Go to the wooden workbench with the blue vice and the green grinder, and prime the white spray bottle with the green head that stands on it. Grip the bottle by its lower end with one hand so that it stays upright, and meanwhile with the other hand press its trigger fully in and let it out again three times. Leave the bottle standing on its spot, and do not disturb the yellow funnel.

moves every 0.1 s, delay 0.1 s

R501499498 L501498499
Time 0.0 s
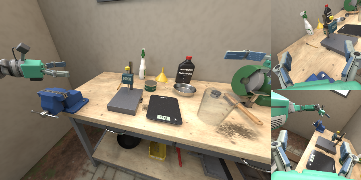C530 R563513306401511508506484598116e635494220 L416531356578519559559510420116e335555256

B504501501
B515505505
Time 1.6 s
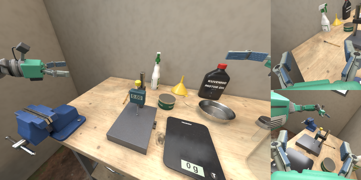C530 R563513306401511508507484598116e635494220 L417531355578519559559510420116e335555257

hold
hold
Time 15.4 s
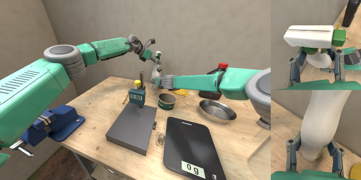C530 R535574410486541590599500515058e571523285 L534537411580553528532501405050e435518332

hold
hold
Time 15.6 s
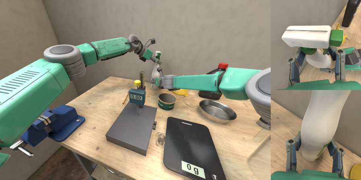C530 R535574410486541590599500516058e571523285 L534537411580553527532501405074e435518332

hold
hold
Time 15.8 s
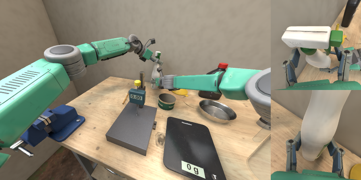C530 R535574410486541590599500516057e571523285 L534537411580553527531500405084e435518332

R501499497500500500540 L496495496
R501499497500500500540 L489491494
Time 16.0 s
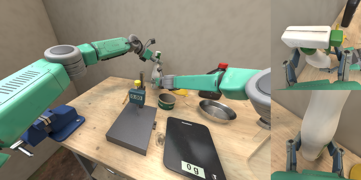C530 R535574410486541590599500516057e571523285 L534537411580553527531500405084e434518332

R501499496500500500540 L480485491
R500499496500500499540 L473480488
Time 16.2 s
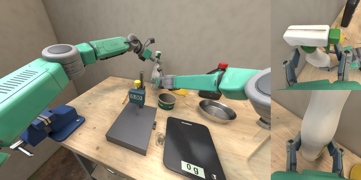C530 R535574410485541590599501516057e571523285 L531535410580553527532500405084e429516332

R500499496500500499540 L466475486
R500499496500500500540 L461474485
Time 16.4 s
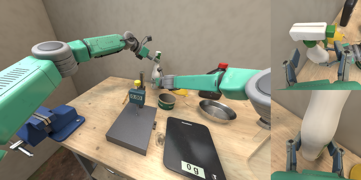C530 R535574410485541590599500516057e571523285 L526532408580553527532500405084e425514331

R501499496500500500540 L458477484
R501499496500500500540 L456481483
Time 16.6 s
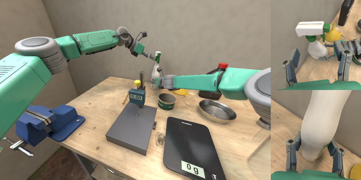C530 R535574410485541590599500516075e571523285 L516526405580553527532500405084e411510329

R502496494500500500527 L459485484
R503489489 L466488486
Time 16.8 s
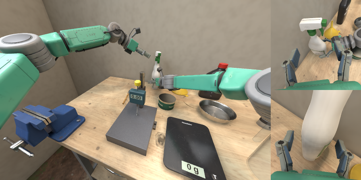C530 R535574410485541590599500516098e572523285 L507522402580553527532500405084e402509327

R506480483 L478492490e483498494
R508472479 L491495494
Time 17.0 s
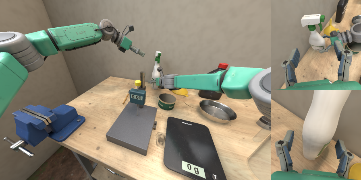C530 R536571408486541590599500516112e576519283 L500521400580553527532500405084e398508325

R508465478500501500500e510466488
R508459479
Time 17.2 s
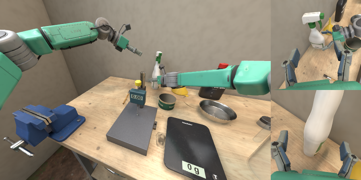C530 R537565404486541590599500516115e580512281 L499520399580553527531500405084e397508325

R508455479
R510455479 L500498498
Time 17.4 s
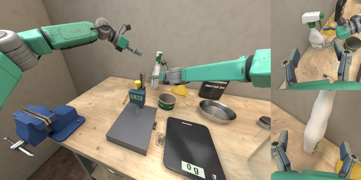C530 R538556400486541590599500515115e581503277 L499520399580553527531500405084e397508325

R512458476
R514461472
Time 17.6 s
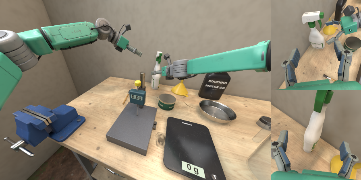C530 R540547396486541590599500515115e584496272 L499520399580553527531500405084e397508325

R515466472
R513473476
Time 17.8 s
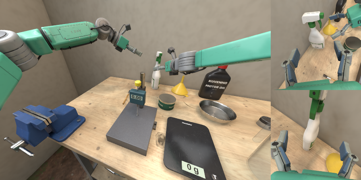C530 R543539390486541590599500515115e587489266 L499520399580553527531500405084e397508325

R509482483
hold
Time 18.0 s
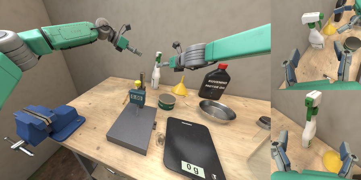C530 R546534386486541590599500515115e589485263 L499520399580553527531500405084e397508325

hold
R501500499
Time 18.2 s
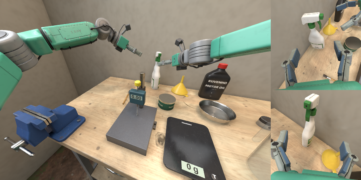C530 R546533385486541590599500515115e589485263 L499520399580553527531500405084e397508325

R501499498
hold
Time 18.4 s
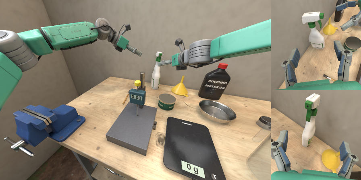C530 R546534385486541590599500515115e589485262 L499520400580553527531500405084e397508325

hold
hold
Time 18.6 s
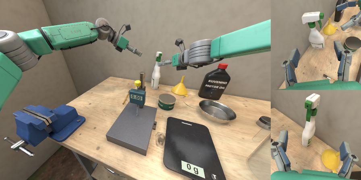C530 R546533385486541590599500515115e589485262 L499520399580553527531500405084e397508325

hold
hold
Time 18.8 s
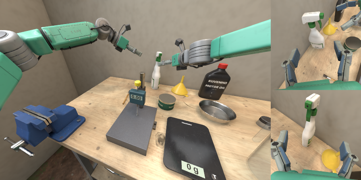C530 R546534385486541590599500515115e589485262 L499520399580553527531500405084e397508325

hold
hold
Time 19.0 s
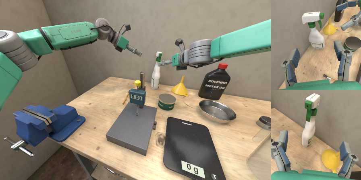C530 R546534385486541590599500515115e589485262 L499520399580553527531500405084e397508325

hold
hold
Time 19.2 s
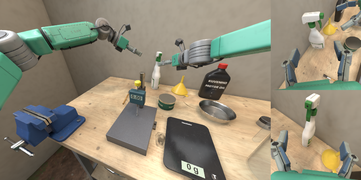C530 R546534385486541590599500515115e589485262 L499520399580553527531500405084e397508325

done
